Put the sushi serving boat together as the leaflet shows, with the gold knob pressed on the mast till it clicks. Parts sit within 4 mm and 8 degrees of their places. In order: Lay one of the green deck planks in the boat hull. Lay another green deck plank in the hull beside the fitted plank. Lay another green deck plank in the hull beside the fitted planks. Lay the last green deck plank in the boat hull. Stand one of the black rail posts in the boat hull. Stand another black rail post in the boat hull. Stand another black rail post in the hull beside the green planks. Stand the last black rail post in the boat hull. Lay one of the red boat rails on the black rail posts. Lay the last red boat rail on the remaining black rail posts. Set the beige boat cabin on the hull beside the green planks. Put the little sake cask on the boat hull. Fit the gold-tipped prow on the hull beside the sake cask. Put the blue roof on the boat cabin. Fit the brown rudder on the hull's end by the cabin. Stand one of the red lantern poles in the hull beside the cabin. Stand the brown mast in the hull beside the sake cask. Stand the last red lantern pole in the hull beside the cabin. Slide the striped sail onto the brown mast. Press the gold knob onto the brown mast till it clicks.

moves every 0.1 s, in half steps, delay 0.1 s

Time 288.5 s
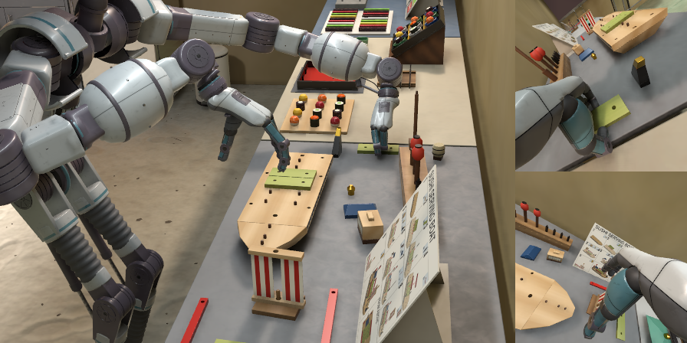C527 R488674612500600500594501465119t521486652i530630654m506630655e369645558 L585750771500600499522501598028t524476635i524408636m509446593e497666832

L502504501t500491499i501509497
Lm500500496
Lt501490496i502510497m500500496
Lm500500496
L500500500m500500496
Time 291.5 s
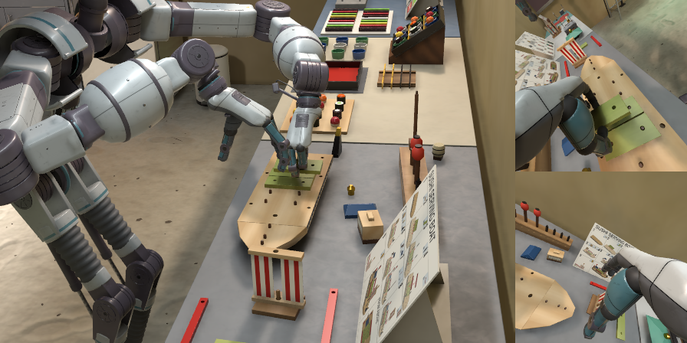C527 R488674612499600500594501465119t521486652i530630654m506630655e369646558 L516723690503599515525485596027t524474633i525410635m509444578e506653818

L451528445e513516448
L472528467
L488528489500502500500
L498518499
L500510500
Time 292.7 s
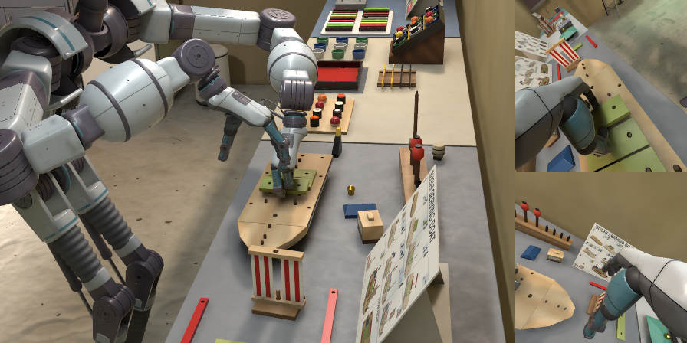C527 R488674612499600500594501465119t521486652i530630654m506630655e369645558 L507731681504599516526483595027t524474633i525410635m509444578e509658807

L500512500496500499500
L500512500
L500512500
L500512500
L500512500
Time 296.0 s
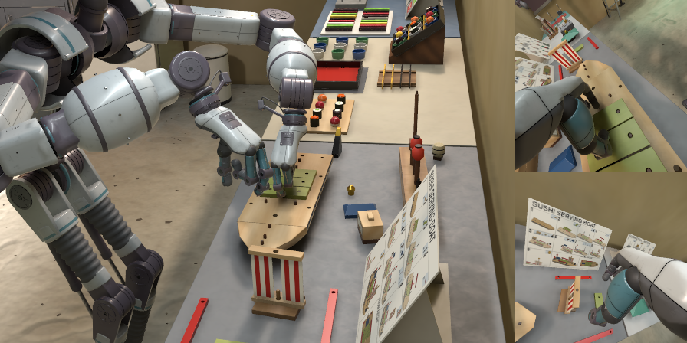C527 R483674577499600501570501428044t521511653i522598646m508554593e357643557 L507728680504599514525486596034t523479638i524404641m509445579e508658808

R485534402497538500500t501511501i501491498m500500497e487498501 L503400517498482499500t501500500m500500508e501444526
R486550411498538499500t500498500i501500498m500500499 L503396530498480499500m500500506
R489562420498538499500t500500494i500502500m500500501 L505398544498478499500m500501505
R490580433497538500500t500506495i500497501m500500499 L507410562498478499500
R491588444497540500500t499498498i500501499m500500501 L512420575498478499500m500500502e471458580
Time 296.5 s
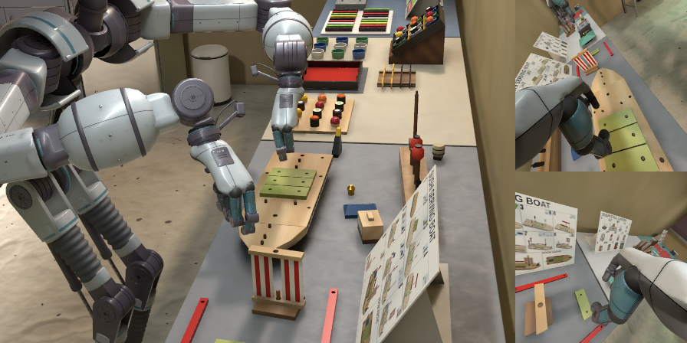C527 R479684553500600501541501409033t523521645i524594641m508554592e354644557 L508703686503599513510487599034t524479638i524404640m509445591e508646817

R495594456497540500500t500498498i500502500 L513438591497480500500e458464591
R495600466497538500500t500503498i500498499m500500499 L512452598497480500500e449474597
R496602475497538500500t501499497i500501498m500500501 L514468607497478500500e438482606
R497606480499538502500t500501499i500499499m500501500 L513484611498478499500e431490601
R499604487499538502500t500497498i500503499m500500501 L514492609498478499500e425492599
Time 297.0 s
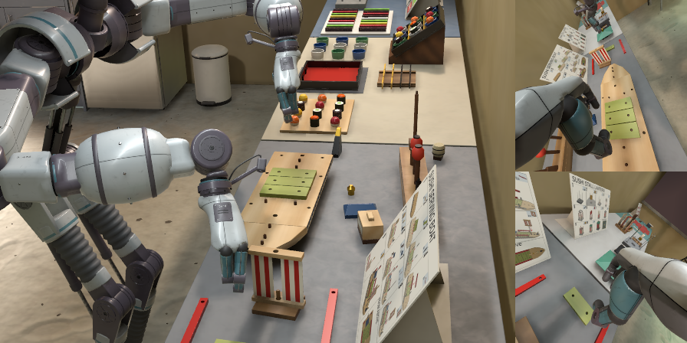C527 R477709541500600501507501400029t523524640i524592641m508554592e359651558 L511688709502599510490490599034t524479638i524404640m509445593e496638841

R500602490497536500500 L514498607497480500500e422494589
R498594496497532500500 L512502595499482502500e428494579
R500576497499526502500 L509500579500484500500
R500552500499516502500 L506500556500490500500
R501534498500508500500 L504500535500494500500
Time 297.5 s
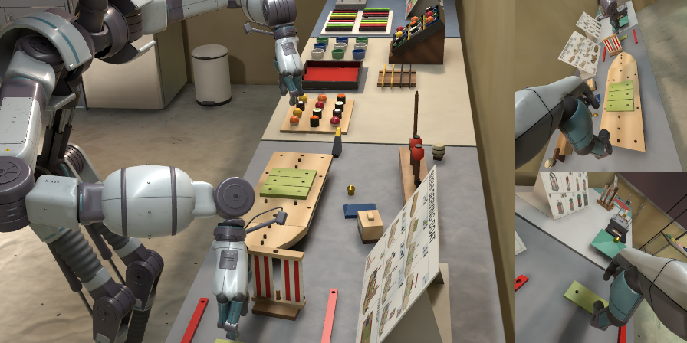C527 R477733539499600501477500403033t523521638i524595640m508554593e369662560 L514687735501600508473492596034t524479638i524404640m509445593e477636864

R500520500500504500500 L503500520500496500500
R500512500 L502500511
R502506501
hold
R500502500
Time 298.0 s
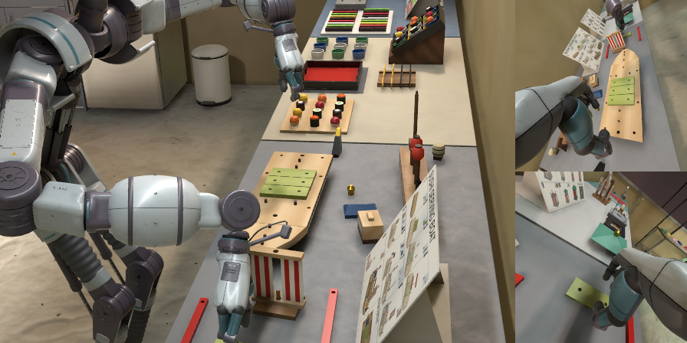C527 R477738539499600501473500404033t523521638i524595640m508554593e371664561 L515687740501600508470493595034t524479638i524404640m509445593e472636868

hold
L500500500
hold
R499500502
R498506503
R498516503
R499526504
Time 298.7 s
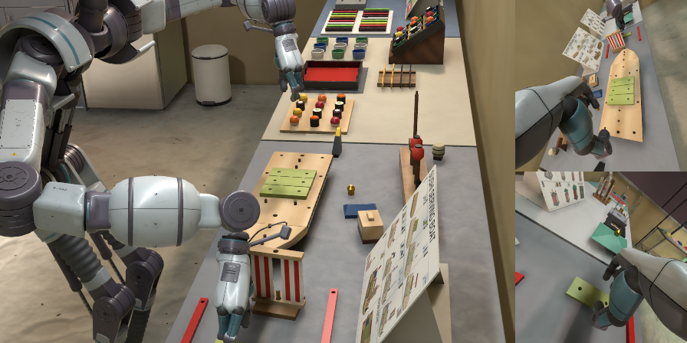C527 R477739539499600501473500404033t523521638i524595640m508554593e370665561 L515687740501600508470493595034t524479638i524404640m509445593e472636868

R500534503501502498500
R500538500
R500538500500500500500
R500530500
R500522500
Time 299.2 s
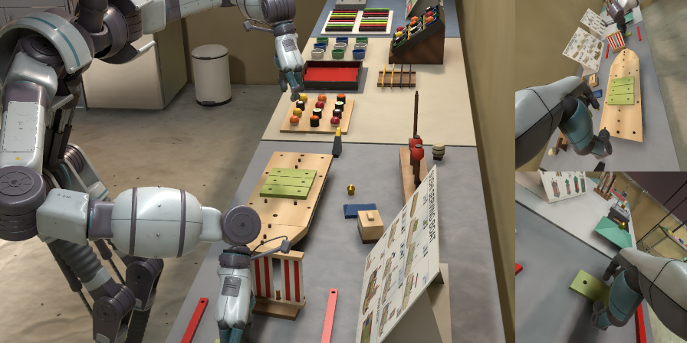C527 R476748539499600501473501404033t523521638i524595640m508554593e371668562 L515687740501600508470493595034t524479638i524404640m509445593e472636868

hold
R500504500
hold
hold
R500508500t501503495i501497496
R500512500t501505495i501495496
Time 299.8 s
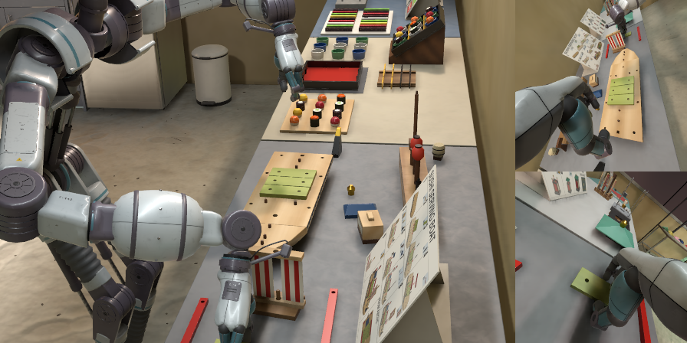C527 R476750539499600501473500404033t523521638i524595639m508554593e372669562 L514687740501600508470493595034t524479638i524404640m509445593e472636868

R500510500i501495497
R500506500t500499502i500501500
Rt500501502i500497500m500500498
Rt500506500i501493499m500499496
Rt500509499i501490498
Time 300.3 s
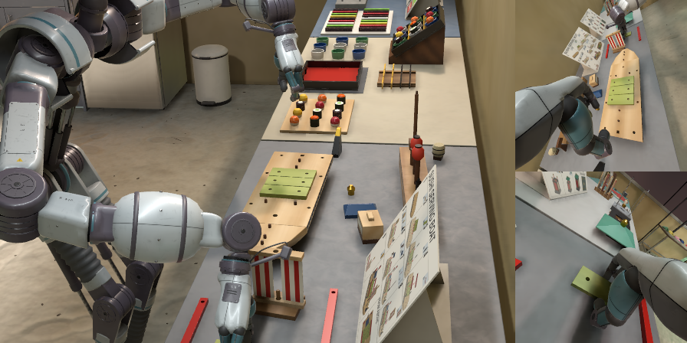C527 R476751539500600501473501404028t524525635i524592635m508554592e372669563 L514687741501600508470493595034t524479638i524404640m509445593e472636868

Rm500500496
Rt501510496i501491497m500500496
Rm500500496
R500502500m500500496
R499488502
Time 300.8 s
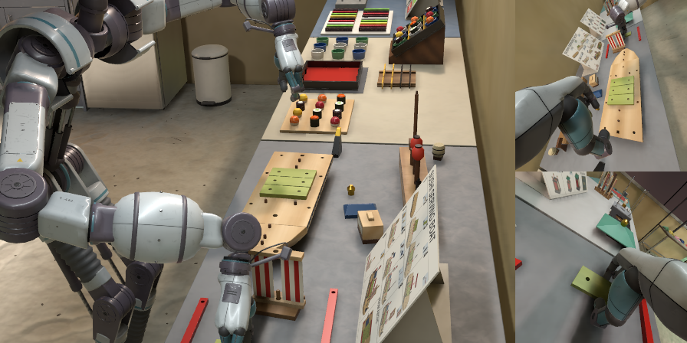C527 R476751539499600501473501404026t524525634i525590635m508554585e372669563 L514687740501600508470493595034t524479638i524404640m509445593e472636868

R499472502m500500496
R502446501501500498500
R502428504m500501497
R503410512503500500500
R503402522504500501500
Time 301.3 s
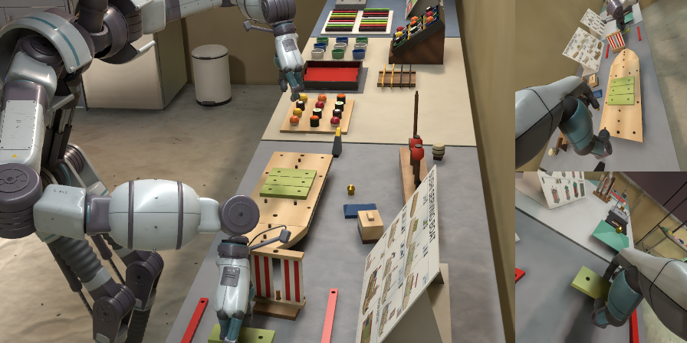C527 R477739540500600501473501404026t524526633i525590635m509554580e370666561 L515687740501600508470493595034t524479638i524404640m509445593e472636868

R510398534m500501499
R512404548504500501500e511470495
R516414566
R517424579504500501500
R520446594504500501500e536488502
